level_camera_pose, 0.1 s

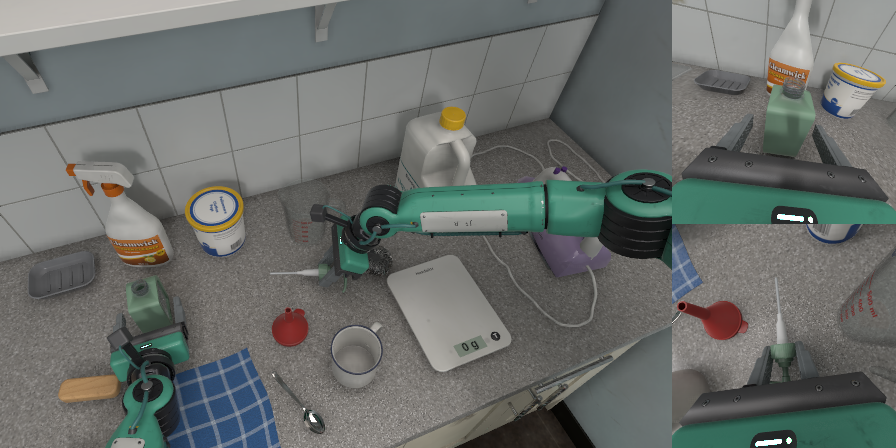R -1 769 492, -46 89 -3, -7 0 100, 33. L -315 746 385, -33 31 89, 94 -1 35, 88. Camera 1717, 2 78 63, 100 -3 0
R500692373454589497493500600033 L421686346467531589594499535088

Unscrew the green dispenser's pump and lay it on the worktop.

R501696373460591497493500600023 L425682337467531589594499535088
